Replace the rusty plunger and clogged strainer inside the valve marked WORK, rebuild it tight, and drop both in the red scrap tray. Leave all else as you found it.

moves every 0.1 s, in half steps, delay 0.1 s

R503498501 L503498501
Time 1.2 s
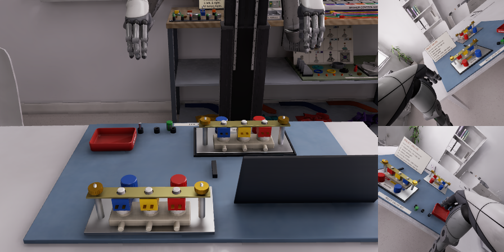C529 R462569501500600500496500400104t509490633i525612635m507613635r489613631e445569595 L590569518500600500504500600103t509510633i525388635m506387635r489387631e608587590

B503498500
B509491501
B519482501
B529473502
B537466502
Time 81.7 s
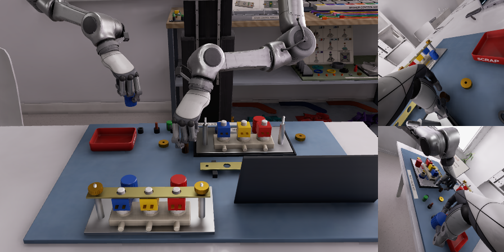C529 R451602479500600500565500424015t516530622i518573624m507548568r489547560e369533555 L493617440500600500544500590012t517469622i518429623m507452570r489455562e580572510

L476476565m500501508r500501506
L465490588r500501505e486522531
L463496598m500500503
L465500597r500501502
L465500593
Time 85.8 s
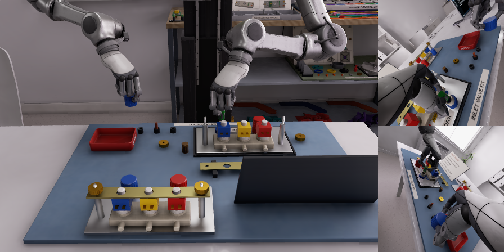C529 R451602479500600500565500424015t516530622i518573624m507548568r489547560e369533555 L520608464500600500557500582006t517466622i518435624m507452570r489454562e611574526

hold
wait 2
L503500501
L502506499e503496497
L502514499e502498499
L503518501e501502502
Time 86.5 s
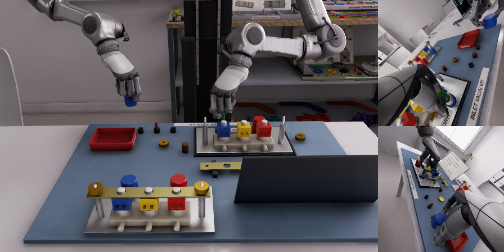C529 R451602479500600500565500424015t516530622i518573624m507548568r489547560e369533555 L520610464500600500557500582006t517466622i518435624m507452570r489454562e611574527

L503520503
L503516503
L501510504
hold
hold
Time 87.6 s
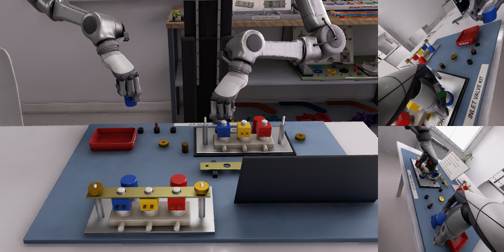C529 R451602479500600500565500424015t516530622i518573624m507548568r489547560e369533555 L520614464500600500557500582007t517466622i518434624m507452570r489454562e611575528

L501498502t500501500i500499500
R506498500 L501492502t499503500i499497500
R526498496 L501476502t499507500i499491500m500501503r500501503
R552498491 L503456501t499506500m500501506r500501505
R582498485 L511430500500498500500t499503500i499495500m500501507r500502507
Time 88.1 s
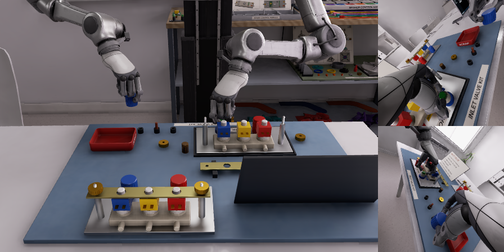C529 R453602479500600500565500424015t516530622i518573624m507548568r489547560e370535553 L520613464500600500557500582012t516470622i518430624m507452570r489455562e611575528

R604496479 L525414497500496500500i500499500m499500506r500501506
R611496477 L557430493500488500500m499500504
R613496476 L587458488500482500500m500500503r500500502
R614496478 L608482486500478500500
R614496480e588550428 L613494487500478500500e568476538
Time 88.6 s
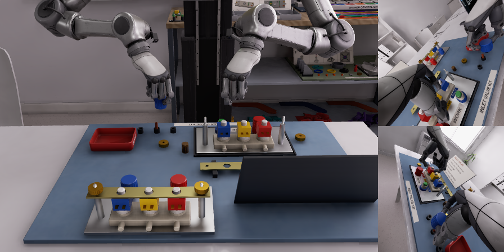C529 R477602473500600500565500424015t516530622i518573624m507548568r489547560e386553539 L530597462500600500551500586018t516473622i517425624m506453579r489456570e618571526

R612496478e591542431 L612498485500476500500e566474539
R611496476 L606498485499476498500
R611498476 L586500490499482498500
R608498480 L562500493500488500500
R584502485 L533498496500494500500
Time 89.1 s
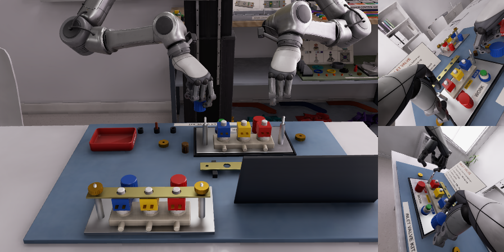C529 R506602467500600500565501424015t516530622i518573624m507548568r489547560e410564522 L557596458500600500533500594017t516473622i517425624m507453580r489457571e633565536

R556506489
R524506495
R506502500
hold
hold
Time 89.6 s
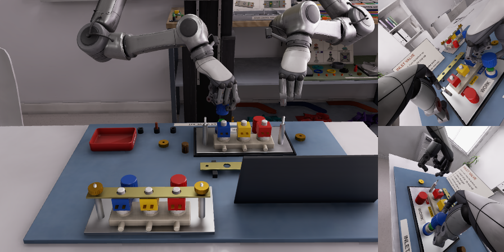C529 R520603464500600500565500424015t516530622i518573624m507548568r489547560e423568516 L562596457500600500531500595017t516473622i517425624m507453580r489457571e636564538

hold
hold
R496498501
R494498502 L496498501
hold
hold
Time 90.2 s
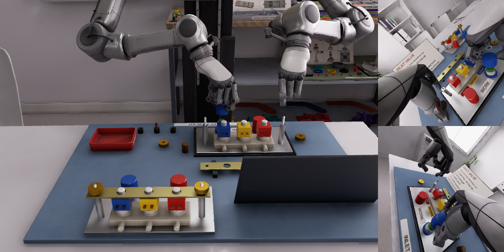C529 R519603464500600500565500424015t516530622i518573624m507548568r489547560e422568517 L561596457500600500531500595017t516473622i517425624m507453580r489457571e636564538

R498498501 L499500503
hold
R498508501
R498528501t506527490
R500542500
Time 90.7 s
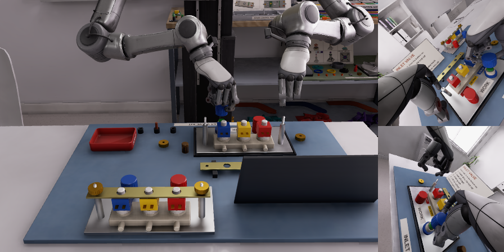C529 R519604464500600500565500424015t516530622i518573624m507548568r489547560e422568517 L561596458500600500531500595017t516473622i517425624m507453580r489457571e635564538

R501542502
R499538503t506527489
R499536503
R498536501e503506507
R499536503e502504506
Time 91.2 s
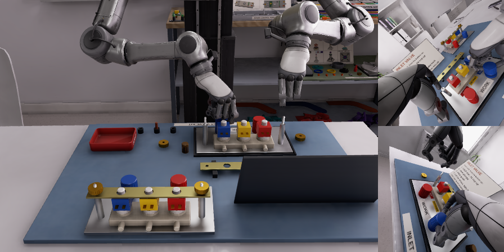C529 R519615464500600500565500424015t516530622i518573624m507548568r489547560e423571521 L561596458500600500531500595017t516473622i517425624m507453580r489457571e635564538

R496530501t507528490i505473486e502504506
R497526503t503528491i505473487
R497524503t503528491
Rt502528491
Rt502528491
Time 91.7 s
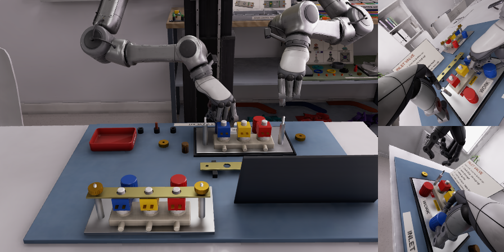C529 R519617464501600499565499424016t516528620i518572622m507548568r489547560e423571521 L561596458500600500531500595017t516473622i517425624m507453580r489457571e635564538

R497518503t501515497i502486495 L499498496500498500500t499504500i499497500
R495510504t500501500i500499500 L500498489500496500500t499507500i499493500
R495502504t500499500i500500501 L500498478500494500500t499507500
R495496504i500501500 L499498470500494500500
R497492503t500499500 L498498460499492498500
R498490505t500499500i500500499 L499498453499488498500
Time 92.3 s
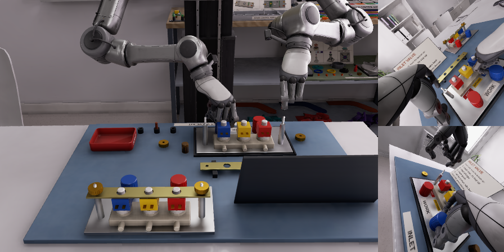C529 R519617464500600500565500424019t516526620i518574623m507548568r489547560e423571521 L561597453499600500527500596028t515480622i516418624m507453580r489457571e633564535

R499476503t499495500i499503500m500500501 L500498449500486500500
R499454503t499494501i499507500m500499506r500498505 L501498446498488501500
R497430497500502500500i499508500m500498508r500499505 L499500447498488501500
R494416485500506500500t499497502i499505501m500498508r500499506 L499500447497488499500
R487426462500516500500i500501501m500500506r500499506 L499504447499488498500
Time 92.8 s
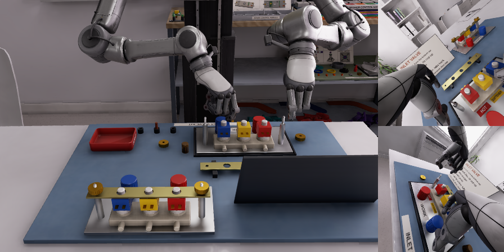C529 R519608464500600500565500424027t515521621i517581623m507547573r489545564e422569519 L562597440499600500517500599028t515481622i516418624m507453580r489457571e627565527

R479454433500530500500m500501504 L500510449500488500500
R473478414500540500500m500501503r500498504e525488471 L500516451498488501500e473498470
R470490406500544500500 L502524454497488499500
R470498405498544501500 L501532459497490499500
R469502403498544501500 L500538466500492500500
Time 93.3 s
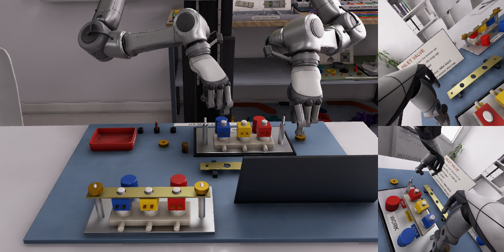C529 R514597446500600501543500410029t515520622i517582624m507547580r489543571e426565511 L562600426500600500506500600028t515481622i516418624m507453580r489457571e620565519

R468516407498542501500 L499542470498494501500
R471536415498540501500 L498546477498494501500
R476558428498534501500e544500485 L499546485
R480576443498526501500e540504493 L499542492
R486576463496518501500e534508500 L501532497499498498500
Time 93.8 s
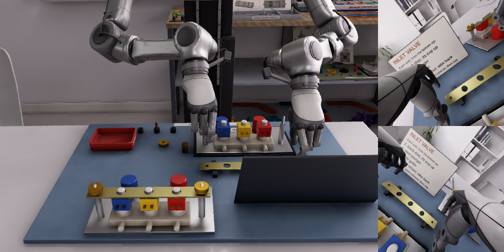C529 R507604423501600501509501400029t515520622i517582624m507547580r489543571e437565506 L562612418500600500501500600028t515481622i516418624m507453580r489457571e613567517

R494564483 L499522503
R497542497 L497512503
L499504503498500501500
hold
R499500503500502500500
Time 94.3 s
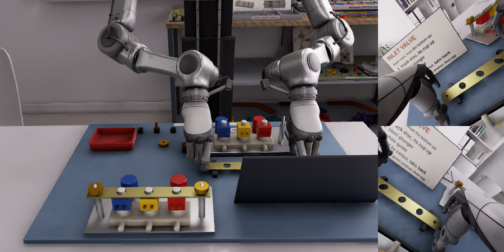C529 R505618418500600500501500400029t515520622i517582624m507547580r489543571e442566507 L562618418500600500500500600028t515481622i516418624m507453580r489457571e611568517

hold
R501498502500500500500
hold
R499500503i500498500 L499500503t500498500i500501500
R499518503496500500500t501504500i501495500 L499516503497500499500t501494500i501504500
R500534504494500500500t501507500i501491500 L500532504494500500500t502491500i501507500
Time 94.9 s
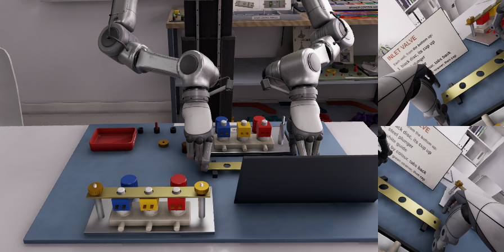C529 R505618418500600500500500400029t515520622i517582624m507547580r489543571e442567507 L562618418500600500500500600028t515480622i516418624m507453580r489457571e611568518

R500526504t502510500i501490500 L500526504t502489500i501510500
R499508503t501506500i500495500 L501510504t500496500i500505500
Rt501504500i501496500 Lt501496500i501505500
Rt500501499i500498499 L499498503t500499500i501502499
Rt500504499i501494498m500500498r500501498 Lt500495499i501506498m500500498r500500498
Rt500507498i501491497m500500496r500500497 Lt500492497i501508496m500500496r500500497
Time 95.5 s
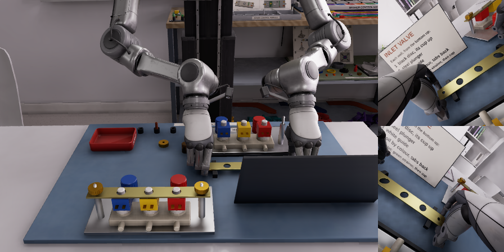C529 R505623418500600497500497400015t516528622i518572624m507547580r489543571e443568509 L562623418500600497500503600014t516471622i518427624m507453580r489457571e610570520

Rt500508498r500500497 Lt501492498i501508497
Rt500509498i501491497m500500497r500500497 Lt500491498i501509497m500500497r500500497
Rt500509498m500500497r500500497 Lt500491498m500500497r500500497
Rt500509498m500500497r500500497 Lt500491498m500500497
Rt500509498m500500497r500501497 Lt500491498m500500497r500499497
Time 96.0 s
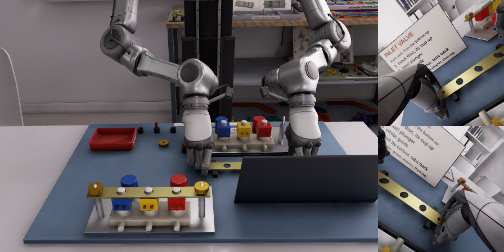C529 R505623418500600497500497400014t516529622i518570623m507547574r489544566e443568509 L562623418500600497500503600012t516470622i518428623m507453574r489456566e610570520

Rt500509498m500500497r500501497 Lt500492498m500500497r500499497
R499494503 L498494501
R499474503t500509498m500500497r500501497 L498474501t500492498m500500497r500499497
R500450504 L500448504
R500424517 L500422517e526482490
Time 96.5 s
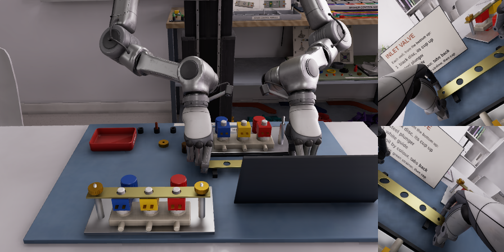C529 R505620418500600497500497400014t516529622i518570623m507547570r489545562e443568509 L562620418500600497500503600012t516470622i518428623m507453570r489455562e611570520

R498408533t500509498m500501498r500501499e474490493 L498408533t500491497m500499498r500499499e533480496
R497406555e468494501 L497408555
R498420574500500500500e473502513 L498422572
R499452592e477518530 L498452591t500492498m500499500
R498480600e480526542 L498480600502502499500
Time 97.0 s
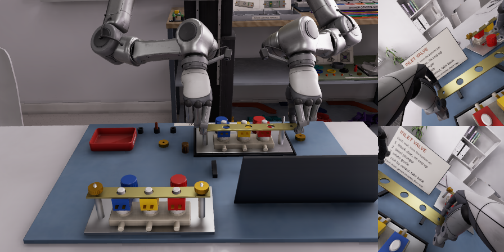C529 R505599431500600496500496400014t516529622i518570623m507548568r489546560e436567510 L562599430499600496500504600013t516469622i518428623m507452568r489454560e619567522

R499498586e485524540 L499498586
R500502562e492518529 L498502563502500499500
R500504532e497508514 L500504534
R499502513
hold
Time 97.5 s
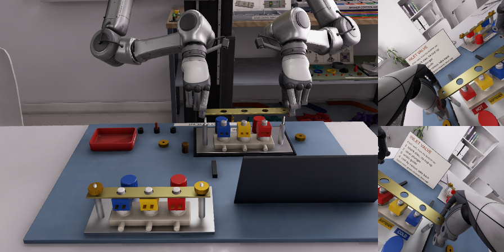C529 R505599447500600497500497400014t516529622i518570623m507548568r489546560e432573519 L562598446500600496500504600013t516470622i518428623m507452568r489454560e624570533

hold
R501506502 L500504504
R501514502 L500514504
R499520503t500509498 L499520503
R499520503t500509498 L499520503
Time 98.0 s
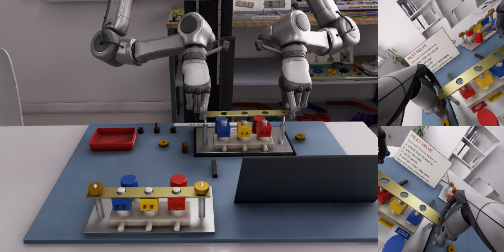C529 R505601447500600497500497400014t516529622i518570623m507548568r489546560e432573519 L562601446500600497500503600013t516470622i518428623m507452568r489454560e624571534

R499522503t500509498 L499520503
R499522503t500509498 L499520503
R499520503t500509498 L498520501
R498518501t500509498 L499518503
R498510501t500509498 L499510503
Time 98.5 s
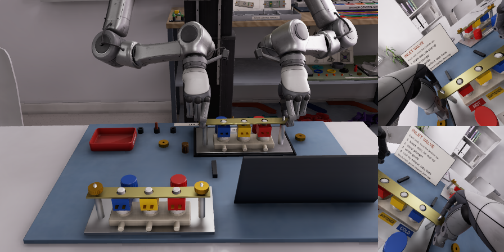C529 R505607447500600497500497400014t516529622i518570623m507548568r489546560e432575522 L562607446500600497500503600013t516470622i518428623m507452568r489454560e623572536

Rt500509498
Rt500509498
Rt500509498
R501500502t500507498i501493498 L499500503t500494498i501506498
Rt500502499i500498499 Lt500498500i500502500
R499500503t500499500i500501500 Lt500501500i500499500
L498498501
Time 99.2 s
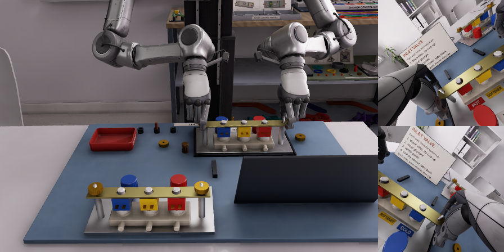C529 R505608446500600497500497400015t516529622i518571624m507548568r489546560e432575522 L562608446500600497500503600014t516470622i518428624m507452568r489454560e623573537

Rt500499500i500501500 Lt500501500
R499498503t500499500 L500496500t500501500i500499500
R496496501t500497500i500503500 L503494501t500503500i500497500
R477494502t499494500i499508500m500499504r500499503 L518494502t499507500i499493500m500501503r500501503
R451496502500498500500t499493500i499509500m500499506r500498506e456490508 L534498506500502500500t499508500i499493500m500501507r500502506
R420504505500488500500i499506500m500500506r500497507e419480518 L553504514502512499500m500502508r500503507
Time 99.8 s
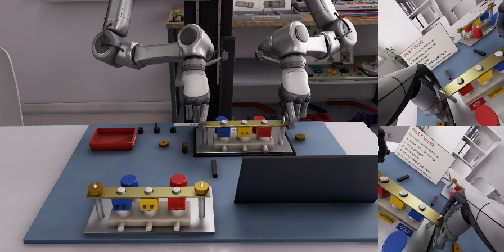C529 R503608447500600497500497400021t515525622i517575624m507548568r489546561e431575523 L563607446500600497500503600020t516474622i517424624m507452569r489454561e623572537

R402512506502476499500m500500507r500498507e394468526 L562510523502526499500m500501508r500502507
R396524508504464500500m500500506 L551528532504538499500
R407534510504460500500m500499505r500500503 L533544536504542500500m500499503r500500503
R438544507504470499500m500500503 L515548527503530501500m500499502
R474544504502486499500 L506538510500514500500
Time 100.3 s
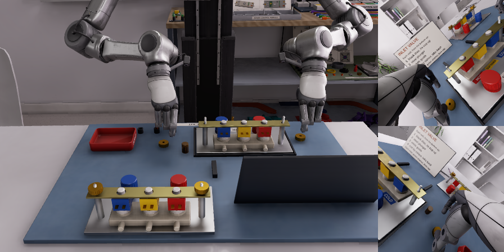C529 R481613448499600499523499403029t515520622i516581624m507547579r489543570e406567529 L575613452500600499524500597028t515480622i517419624m507453579r489457570e639563545

R493530503r500500501 L500522504r500500501
hold
L499498503
hold
R500502500i500498500 L498502501t500499500i500502500
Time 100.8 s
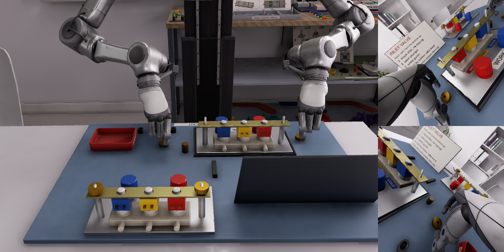C529 R477619448500600500529500404029t515520622i516581624m507547580r489543571e404566532 L576619454500600500530500595028t515480622i517419624m507453580r489457571e640563546

R500516500t501504500i501494500 L499518503t501495500i501505500
R500530500t501507500i501491500 L499532503t501492500i501509500
R499524503t501510500i501490500 L499526503t501490500i501510500
Rt502511500i501489500 L497508503500500500500t502489500i501511500
Rt502511500i501495500 L499498503t502490500i501505500
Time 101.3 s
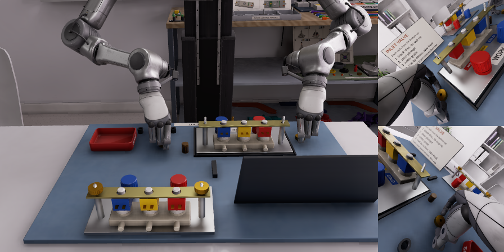C529 R477623448500600500529500404018t516526622i517573624m507547580r489543571e405567533 L576623454500600500530500595017t516473622i518427624m507453580r489457571e638565547

Rt501505500i500500499 Lt500501500i500501500
R501500502t500502499i501496498 Lt500499499i501504498m500500499r500500499
Rt500503498i501492497m500500497r500501497 Lt500496498i501508497m500500497r500500497
Rt500505497i502489496r500500497 Lt500492497i501509496m500500496
R499494503t500507498m500500496r500500497 L499494503t501492498i501507497r500500497
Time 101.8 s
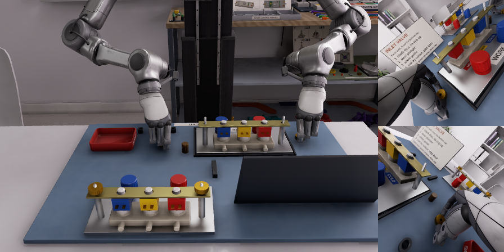C529 R477624448500600500529500404011t516531622i518569624m507547579r489543571e405568533 L576624454500600500530500595011t516470622i518431624m507453579r489457570e638565547

R499476503t500508498i501492497m500500497r500500497 L499476503t500491498i501507497m500500497r500500497
R501452502t501508498m500500497r500500497 L500452500t500491498m500500497r500500497e518478485
R507432502499494498500t501508498m500500497r500500497e481470473 L495428498t500492498m500500497r500499497
R519420499500486500500t500508498m500500497r500501497 L490416497500498500500t500492498m500500497r500499497
R540424498500472500500 L477412492501496502500
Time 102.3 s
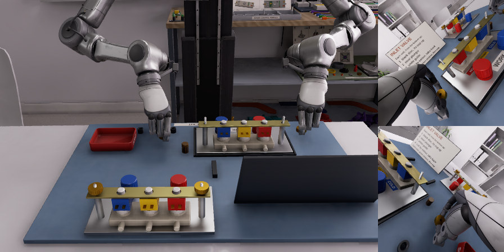C529 R478616448500600500530500405011t516531622i518568623m507547574r489543566e403565531 L576615453500600500530500595010t516469622i518432623m507453574r489457565e641562545

R561432498500458500500t500508498m500500497r500501497 L464414484500494500500t500492498m500500497r500499497
R576442496500448500500 L445434474502490499500
R581448494500444500500t500508498m500500497r500501497 L435458469502488499500t500492498m500500497r500499498
R584464495502442499500 L442486473500490500500
R578478496501446497500t500508498m500501498r500501499 L461502483t500492498m500499498r500499499
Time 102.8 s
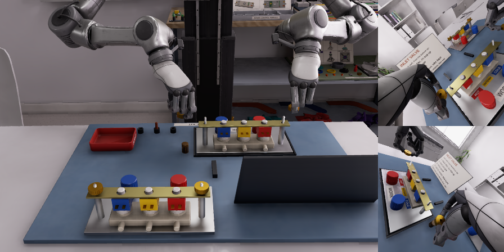C529 R493599447499600499562500422011t516531622i518568623m507547570r489545562e403553515 L565597448500600500523500597010t516469622i518432623m507453570r489455562e635561533

R561492498501458497500 L481506495500498500500
R539504500499474498500
R518506502499488498500
hold
hold
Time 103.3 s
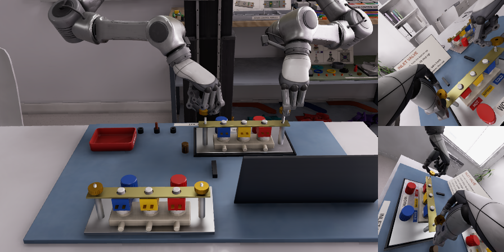C529 R507598446500600500584500445011t516531622i518568623m507548568r489546561e409547504 L560598446500600500521500598011t516469622i518432623m507452568r489454561e630564529

R498500501500500500500
L499500503
R501502502 L499502503
R501506502 L497506503
R501514502 L499512503
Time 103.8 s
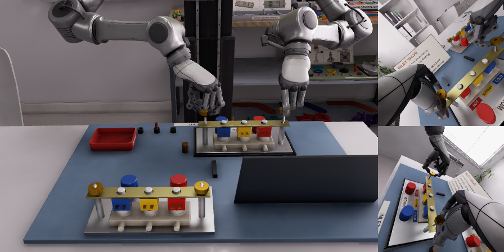C529 R507599446500600500584500445011t516531622i518568623m507548568r489546561e409547504 L560598446500600500521500598011t516469622i518432623m507452568r489454561e630564529

R498516501 L499516503
R499510503 L499510503
hold
hold
hold
